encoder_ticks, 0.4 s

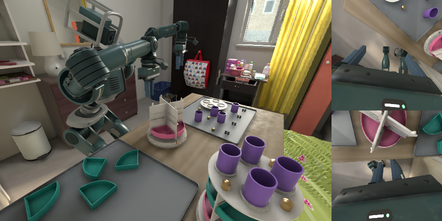R joints 121 43 -91 117 -62 100 -88, 346 -155 992, 0 -6 -100, -28 -96 6, 22. L joints 137 31 -115 84 -51 97 39, 460 170 1067, 0 0 -100, -12 -99 0, 110. Torso joints 258. Base. Camera 515 -791 1240, -13 88 -46, 99 15 2
3421,2537,1007,3383,1344,3189,1045,22,3606,2402,739,3003,1462,3148,2496,110,258,0,0,2048

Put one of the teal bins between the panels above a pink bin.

3365,2758,959,3531,1245,3168,1018,22,3605,2403,738,3006,1461,3146,2496,110,259,0,0,2048
